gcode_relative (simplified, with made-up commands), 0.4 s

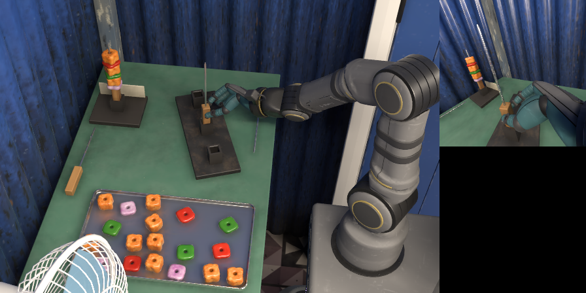R 425 -223 856, 80 29 -53, 35 -94 0, 4, tips 13 27 104, 13 51 105, 5 38 53. Base. Camera 260 753 1814, 10 -67 -74, -99 -14 0

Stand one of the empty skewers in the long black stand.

G91 G1 X0.5 Y0.0 Z-2.5 A0.0 B0.0 C0.0 S8.0
M100 (thumb) -3.2 -22.2 7.3
M100 (index) -3.2 21.4 8.4
